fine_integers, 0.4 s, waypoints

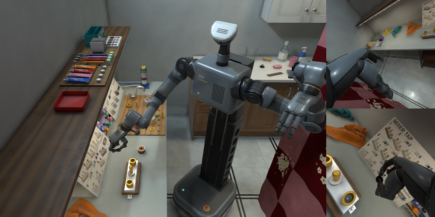R 603 -259 148, 0 0 -100, 91 -41 0, 8, tips 17 30 108, 25 63 109, 6 45 65, -13 42 58. L 266 441 545, 0 0 -100, -100 0 0, 96, tips 17 13 122, 29 -106 123, 6 -107 125, -18 -107 121. Base. Camera 1124 594 1158, -58 -56 -60, -69 72 0
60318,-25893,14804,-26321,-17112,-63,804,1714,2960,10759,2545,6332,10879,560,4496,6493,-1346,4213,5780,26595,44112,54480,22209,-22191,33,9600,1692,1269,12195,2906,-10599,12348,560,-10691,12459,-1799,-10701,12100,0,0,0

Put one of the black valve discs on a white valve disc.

65845,-14576,12385,-21949,-22399,-99,0,1811,3271,10629,2553,6091,10781,560,4445,6530,-1336,4217,5771,26577,44110,54486,22205,-22191,33,9600,1692,1269,12195,2906,-10598,12349,560,-10689,12459,-1799,-10703,12099,-4,-1,0
